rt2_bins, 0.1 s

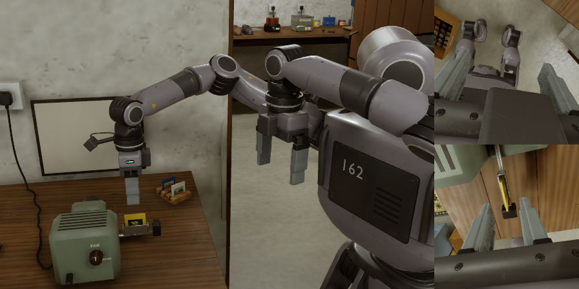R 538 -355 1023, 0 0 -100, -36 -93 0, 35. L 335 -67 1162, 0 0 -100, 0 -100 0, 94. Camera 863 563 1540, -48 -79 -38, -85 52 0

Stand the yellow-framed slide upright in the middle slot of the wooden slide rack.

0 128 129 120 128 128 128 160 128 128 128 128 128 128 0
